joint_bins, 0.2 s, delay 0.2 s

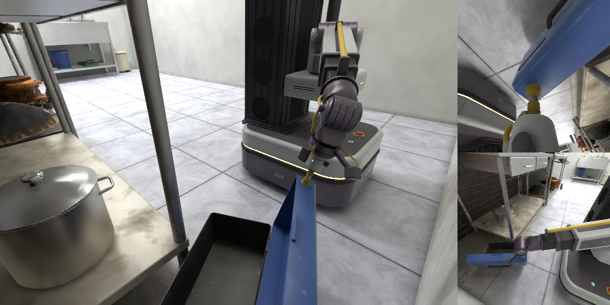R joints 65 78 50 45 -15 -78 128, 248 -528 320, -23 -11 -97, -14 -98 14, 0. Torso joints 130. Camera 451 -1000 669, -63 62 -47, 71 70 -3

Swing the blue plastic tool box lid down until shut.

133 129 127 127 135 129 122 0 128
